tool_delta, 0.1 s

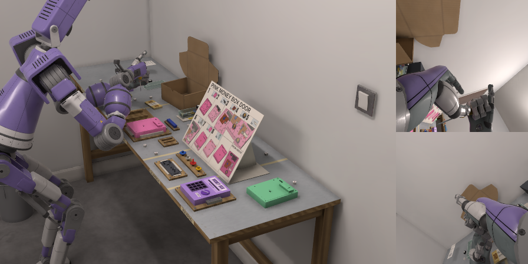R -299 838 2483, -27 2 96, 96 -6 27, 0, tips 66 95 80, 22 44 59, 5 42 51, -12 42 50. L -275 892 2482, 13 -54 -83, -98 7 -19, 18, tips 15 -24 124, 15 -70 125, 7 -43 74, -10 -40 66. Base. Camera 1122, 0 44 90, 100 0 0

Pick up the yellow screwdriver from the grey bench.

R500500500t499501500i501504498m500504501r500502497 L493501487483480501501t500500500i500501500m500500500r500500499 B500500500
